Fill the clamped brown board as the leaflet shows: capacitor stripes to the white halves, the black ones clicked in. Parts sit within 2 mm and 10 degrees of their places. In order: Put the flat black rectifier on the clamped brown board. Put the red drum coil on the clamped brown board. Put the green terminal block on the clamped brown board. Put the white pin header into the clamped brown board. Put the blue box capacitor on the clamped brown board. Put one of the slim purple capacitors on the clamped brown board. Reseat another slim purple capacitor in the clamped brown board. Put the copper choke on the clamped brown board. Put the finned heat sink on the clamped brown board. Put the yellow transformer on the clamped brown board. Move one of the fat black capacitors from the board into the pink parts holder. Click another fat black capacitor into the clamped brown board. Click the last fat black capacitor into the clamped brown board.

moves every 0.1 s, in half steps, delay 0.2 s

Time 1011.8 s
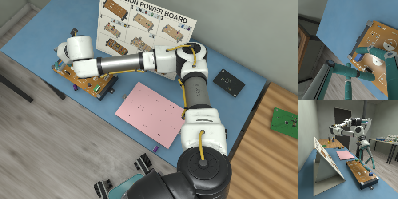C570 R409719379444576533560565453058t500554654i523514700m477513700e539660339

B506534470
B508539465
B509544461
B510549456
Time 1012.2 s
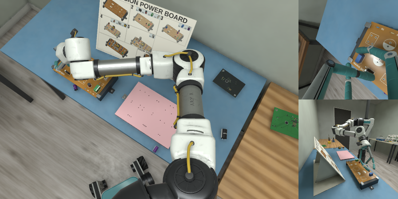C570 R409718380447576537556565448058t500554654i523514700m477513700e534660330

B511553452
B513558449
B514561446
B514564443
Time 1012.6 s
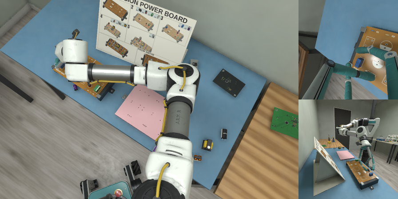C570 R411718384453576544549565441058t500554654i523514700m477513700e528660316

B514566441
B515568439
B516570438
B516571438
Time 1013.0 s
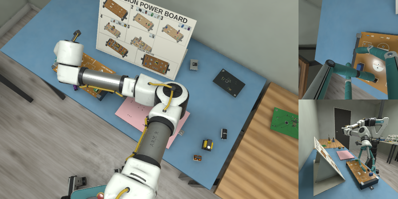C570 R413718388461576552538564433058t500554654i523514700m477513700e516660300

B516570437
B516570437
B516569439
B516567440
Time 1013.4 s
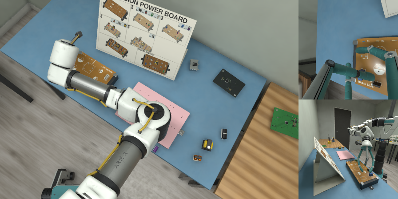C570 R416718391471576558526564428058t500554654i523514700m477513700e505660289

B515565442
B514563445
B513559447
B512555450
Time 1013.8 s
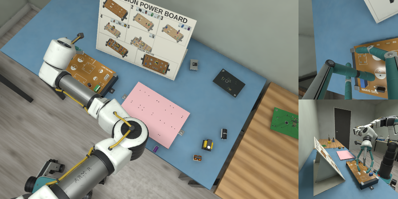C570 R420718395483576562511564424058t500554654i523514700m477513700e485660275

B511551454
B510547459
B508542463
B507536468
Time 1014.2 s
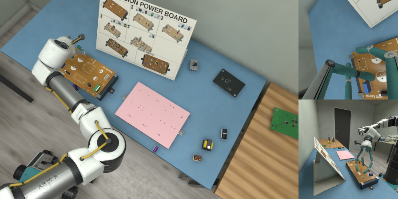C570 R424718397492576564499564424058t500554654i523514700m477513700e471660268

B506531473
B505525478
B503518484
B502512489
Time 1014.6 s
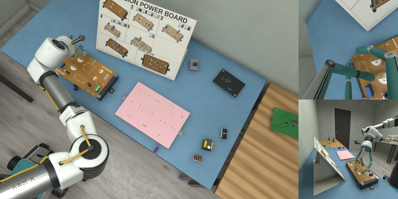C570 R426718398498576565492564424058t500554654i523514700m477513700e462660265

B501506495
hold
hold
R518472467486528502500
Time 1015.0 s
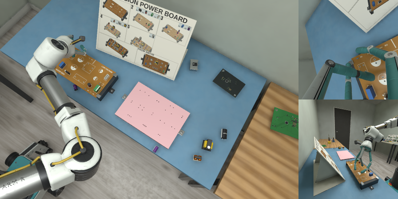C570 R426718398500576565490564424058t500554654i523514700m477513700e459660265

R537450438472556507500
R552448413461580512500
R560468403457590516500
R567484399458594523500
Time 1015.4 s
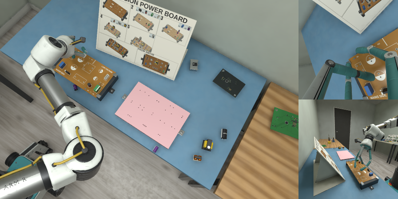C570 R432714391510582556473557422058t500554654i523514700m477514700e460656266

R572490397460596528500
R578492394465596534500
R580494393470596539500
R581496390476596543500
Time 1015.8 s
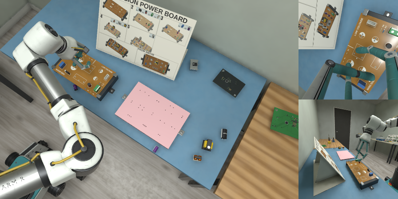C570 R443712374520593530432535436058t500554654i523514700m477514700e461653267

R582496390482596546500
R583496387489596547500
R582496385498594547500e535490379
R581498382505594548500
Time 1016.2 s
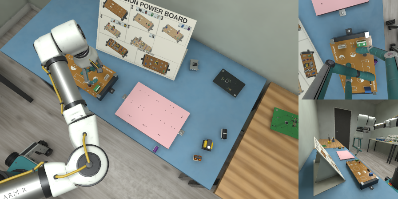C570 R457712354505600507402507483058t500554654i523514700m477514700e465652258

R582498379514594547500
R579498378521594543500
R576500377526594541500
R574500376531594536500
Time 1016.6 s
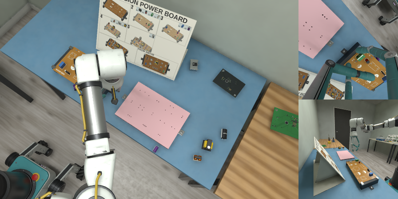C570 R472713331479596516415474545059t500554654i523514700m477514700e471649224

R572498377535594532500
R567498377541594525500
R564498383542590518500
R550498405536572510500e448376405
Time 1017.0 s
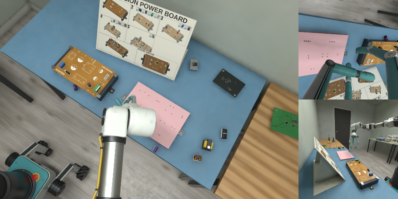C570 R485713312477585547459448575059t500554654i523514700m477514700e467631189

R535498434526550503500
R522500458518534500500
R518500467513528500500
R513500467513526500500
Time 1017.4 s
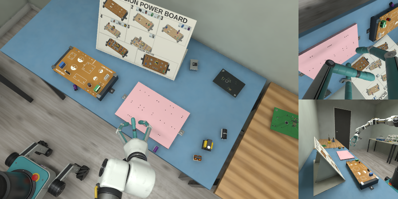C570 R495712298496573569494431572059t500554654i523514700m477514700e459613176

R515500466513526500500
R513500467513526500500
R510502471513524498500e504444527
R506504480510520497500e514434553
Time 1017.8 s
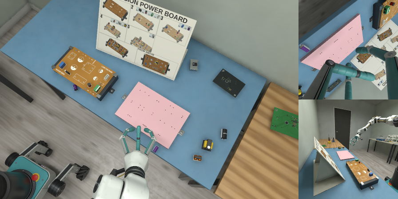C570 R499712292508567574505426567059t500554654i523514700m477514700e456606174

R502508486510518497500e518448556
R501512488508516498500
R502510486508516498500
R504508480508516498500
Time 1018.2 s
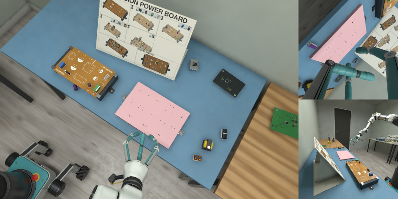C570 R502713288517562576513422561059t500554654i523514700m477514700e459595183

R504508480507518497500
R507510481507518497500
R507510481507516497500
R508512480508516498500
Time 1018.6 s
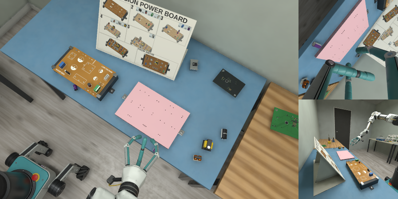C570 R504715285526558577518419555059t500554654i523514700m477514700e459595185

R511538472512524497500
R516572464514532493500
R516598464514532493500
R512606470510526493500
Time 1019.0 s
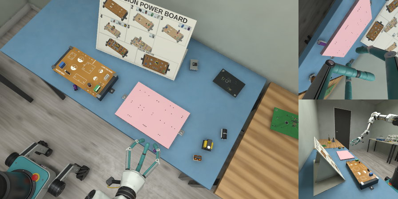C570 R507719281536553577523415548059t500554654i523514700m477514700e461601185

R505578482506516495500
R501540493
R499510498
hold
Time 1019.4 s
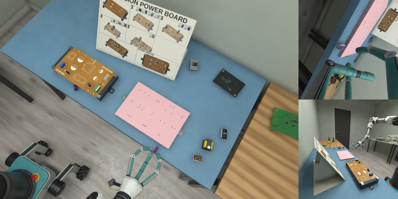C570 R510735276548547574526412539059t500554654i523514700m477514700e464618183

hold
Ri494496500m505496500
hold
hold
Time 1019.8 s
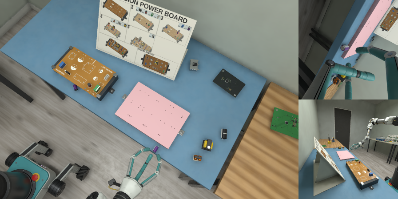C570 R511736276549547574526411539058t500554654i523514700m477513700e464619183

Rm502499500
hold
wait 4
R509516514486498509500
R518534529476498516500
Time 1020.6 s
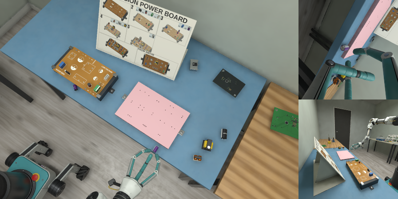C570 R511736276549547574526412539049t500554654i517510700m483510700e464619183

R518538533478496515500
R508532527
R502518514
R499508507
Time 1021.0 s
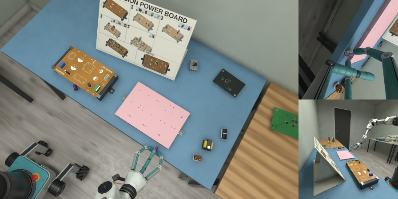C570 R513743280544558569531418549049t500554654i517510700m483510700e464623184

hold
hold
R497496499
hold
hold
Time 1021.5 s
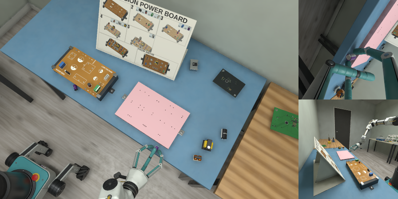C570 R514744280544558568531419549049t500554654i517510700m483510700e464625184

Ri498499501m503499501
hold
Ri497498500m503498500
Ri496498499m504497499
Ri496498499m504497499
Ri496498499m504498499
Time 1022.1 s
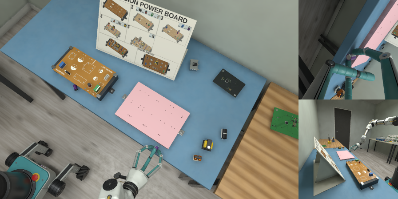C570 R514744280544558568531419549044t500554654i514508700m486508700e464624184

Ri497498500m504498499
hold
Ri497499500m505499499
Ri495499500m505500500
